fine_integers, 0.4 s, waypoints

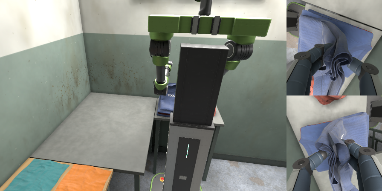R 603 0 1072, -16 -1 -99, -99 5 16, 2, tips 0 -9 145, 12 10 147, -12 11 148. L 583 194 1058, -17 -1 -99, 96 25 -16, 4, tips 0 11 144, 12 -10 148, -12 -10 147. Base. Camera -1012 144 1760, 88 14 -46, 17 -99 2
60336,-1,107230,20721,-21832,-1600,186,0,-868,14519,1151,983,14702,-1152,1073,14804,58345,19431,105805,-18484,-23788,1685,382,0,1103,14400,1151,-973,14803,-1152,-1006,14741,0,0,0

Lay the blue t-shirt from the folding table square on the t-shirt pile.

63941,246,102840,20606,-21521,-2003,0,0,2252,12497,1151,-1574,13304,-1152,-1751,13257,61709,19684,101746,-18318,-23510,2020,0,0,-1812,12725,1152,1773,13258,-1152,1697,13294,-1,-6,0
